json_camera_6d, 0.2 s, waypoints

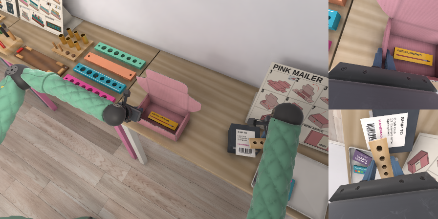R 391 128 866, 8 51 86, 5 -86 51, 40. L -119 0 1068, 36 -10 93, 87 40 -29, 9. Base. Camera 959, -7 -51 -86
{"right": {"position": [0.391, 0.128, 0.866], "rotation": [-0.996, -0.005, 0.090, 0.050, -0.861, 0.506], "gripper": 0.040}, "left": {"position": [-0.119, 0.000, 1.068], "rotation": [0.343, -0.910, -0.234, 0.867, 0.402, -0.295], "gripper": 0.009}, "base": [0.000, 0.000, 0.000]}

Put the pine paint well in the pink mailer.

{"right": {"position": [0.329, 0.118, 0.877], "rotation": [-0.981, -0.120, 0.150, 0.180, -0.851, 0.493], "gripper": 0.032}, "left": {"position": [-0.119, 0.000, 1.070], "rotation": [0.344, -0.909, -0.234, 0.867, 0.403, -0.292], "gripper": 0.006}, "base": [0.000, 0.000, -0.001]}
